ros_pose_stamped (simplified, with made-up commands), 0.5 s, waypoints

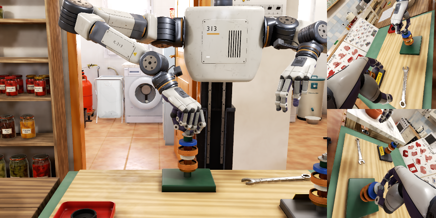R 442 -134 160, -1 0 -100, 51 86 0, 5, tips 19 33 106, 18 60 109, 7 45 62, -10 42 56, -22 42 51. L 404 156 244, 0 0 -100, -76 66 0, 77, tips 15 -1 124, 24 -93 126, 6 -93 126, -10 -41 66, -21 -39 59. Base. Camera 1378 -158 423, -98 -5 -20, -5 100 0
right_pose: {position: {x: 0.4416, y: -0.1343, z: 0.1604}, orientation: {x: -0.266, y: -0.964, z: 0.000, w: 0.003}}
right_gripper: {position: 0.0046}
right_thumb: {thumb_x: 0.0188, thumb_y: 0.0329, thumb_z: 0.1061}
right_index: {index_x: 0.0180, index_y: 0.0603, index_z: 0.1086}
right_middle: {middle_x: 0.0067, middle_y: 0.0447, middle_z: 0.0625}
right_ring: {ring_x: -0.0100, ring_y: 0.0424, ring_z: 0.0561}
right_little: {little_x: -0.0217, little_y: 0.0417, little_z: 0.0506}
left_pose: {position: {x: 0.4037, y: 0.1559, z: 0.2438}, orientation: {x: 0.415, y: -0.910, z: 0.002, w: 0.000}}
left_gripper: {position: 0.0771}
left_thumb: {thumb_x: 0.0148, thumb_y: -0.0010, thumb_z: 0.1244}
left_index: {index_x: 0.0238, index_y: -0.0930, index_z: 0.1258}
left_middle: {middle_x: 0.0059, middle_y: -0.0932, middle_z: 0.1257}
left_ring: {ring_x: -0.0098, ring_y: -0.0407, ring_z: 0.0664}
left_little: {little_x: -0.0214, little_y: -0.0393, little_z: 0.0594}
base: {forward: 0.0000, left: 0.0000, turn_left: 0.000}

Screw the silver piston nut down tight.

right_pose: {position: {x: 0.4419, y: -0.1358, z: 0.1594}, orientation: {x: -0.605, y: -0.796, z: 0.001, w: -0.001}}
right_gripper: {position: 0.0000}
right_thumb: {thumb_x: 0.0206, thumb_y: 0.0545, thumb_z: 0.0934}
right_index: {index_x: 0.0232, index_y: 0.0382, index_z: 0.0919}
right_middle: {middle_x: 0.0067, middle_y: 0.0442, middle_z: 0.0631}
right_ring: {ring_x: -0.0101, ring_y: 0.0426, ring_z: 0.0559}
right_little: {little_x: -0.0210, little_y: 0.0409, little_z: 0.0512}
left_pose: {position: {x: 0.4039, y: 0.1564, z: 0.2435}, orientation: {x: 0.415, y: -0.910, z: 0.002, w: 0.001}}
left_gripper: {position: 0.0772}
left_thumb: {thumb_x: 0.0148, thumb_y: -0.0012, thumb_z: 0.1244}
left_index: {index_x: 0.0238, index_y: -0.0936, index_z: 0.1258}
left_middle: {middle_x: 0.0059, middle_y: -0.0934, middle_z: 0.1257}
left_ring: {ring_x: -0.0098, ring_y: -0.0407, ring_z: 0.0665}
left_little: {little_x: -0.0210, little_y: -0.0386, little_z: 0.0586}
base: {forward: 0.0000, left: 0.0001, turn_left: 0.000}
